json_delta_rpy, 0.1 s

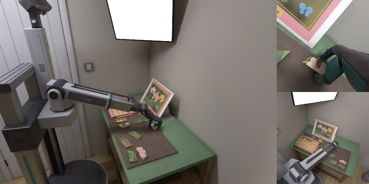R 736 -38 26, 0 0 -100, 99 16 0, 58, tips 15 11 122, 24 83 123, 7 84 123, -8 31 78, -18 32 70. Base. Camera 377 -1110 868, 18 89 -42, 98 -20 0

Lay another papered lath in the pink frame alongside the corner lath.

{"arm": {"grip": 0.52, "thumb": {"thumb_x": 0.0, "thumb_y": 1.1, "thumb_z": 0.0}}}
